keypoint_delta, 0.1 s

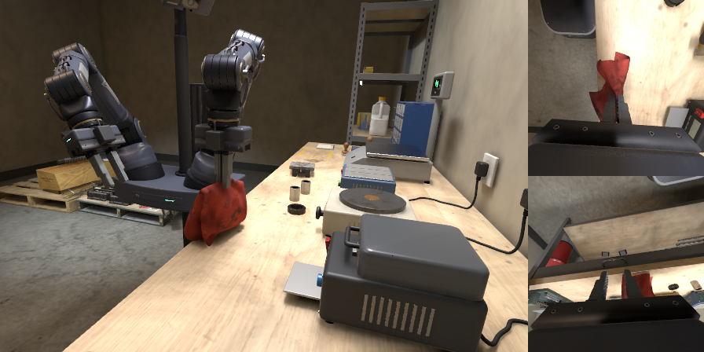R -327 200 646, 47 86 -19, 38 0 92, 29. L -81 189 624, 0 100 0, 94 0 -35, 3. Camera 321, 1 27 96, 100 -3 0

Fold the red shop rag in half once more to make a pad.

R500500500 L534531489496500501505500498
